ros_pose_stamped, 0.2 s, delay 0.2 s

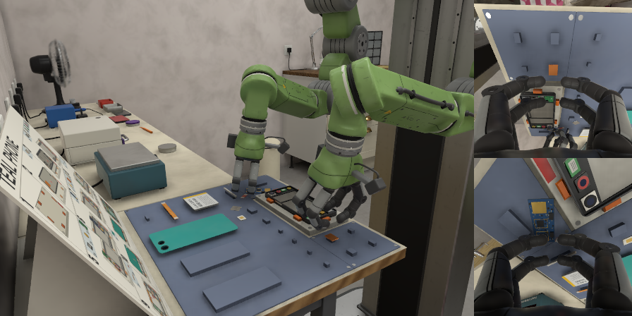R 407 -127 10, 14 -9 -99, 55 84 0, 13, tips 18 -14 131, 18 14 130, -18 14 131, -18 -14 131. L 375 125 35, 0 -21 -98, 100 1 0, 20, tips 18 18 130, 18 -18 130, -18 -18 130, -18 19 130. Base. Camera 788 562 359, -45 -84 -32, -88 48 -4
right_pose: {position: {x: 0.4071, y: -0.1269, z: 0.0097}, orientation: {x: 0.283, y: 0.955, z: -0.024, w: 0.083}}
right_gripper: {position: 0.0128}
right_thumb: {thumb_x: 0.0185, thumb_y: -0.0145, thumb_z: 0.1305}
right_index: {index_x: 0.0184, index_y: 0.0143, index_z: 0.1303}
right_middle: {middle_x: -0.0184, middle_y: 0.0138, middle_z: 0.1308}
right_ring: {ring_x: -0.0184, ring_y: -0.0140, ring_z: 0.1306}
left_pose: {position: {x: 0.3752, y: 0.1254, z: 0.0350}, orientation: {x: 0.700, y: 0.706, z: -0.073, w: 0.076}}
left_gripper: {position: 0.0204}
left_thumb: {thumb_x: 0.0184, thumb_y: 0.0179, thumb_z: 0.1301}
left_index: {index_x: 0.0184, index_y: -0.0185, index_z: 0.1305}
left_middle: {middle_x: -0.0184, middle_y: -0.0184, middle_z: 0.1302}
left_ring: {ring_x: -0.0184, ring_y: 0.0185, ring_z: 0.1303}
base: {forward: 0.0000, left: 0.0000, turn_left: 0.000}

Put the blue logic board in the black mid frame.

right_pose: {position: {x: 0.4067, y: -0.1268, z: 0.0025}, orientation: {x: 0.283, y: 0.955, z: -0.023, w: 0.084}}
right_gripper: {position: 0.0021}
right_thumb: {thumb_x: 0.0184, thumb_y: -0.0095, thumb_z: 0.1305}
right_index: {index_x: 0.0184, index_y: 0.0093, index_z: 0.1303}
right_middle: {middle_x: -0.0184, middle_y: 0.0075, middle_z: 0.1309}
right_ring: {ring_x: -0.0184, ring_y: -0.0077, ring_z: 0.1306}
left_pose: {position: {x: 0.3751, y: 0.1254, z: 0.0351}, orientation: {x: 0.700, y: 0.706, z: -0.073, w: 0.076}}
left_gripper: {position: 0.0206}
left_thumb: {thumb_x: 0.0184, thumb_y: 0.0181, thumb_z: 0.1301}
left_index: {index_x: 0.0184, index_y: -0.0186, index_z: 0.1304}
left_middle: {middle_x: -0.0184, middle_y: -0.0185, middle_z: 0.1301}
left_ring: {ring_x: -0.0184, ring_y: 0.0187, ring_z: 0.1302}
base: {forward: 0.0000, left: -0.0001, turn_left: 0.000}
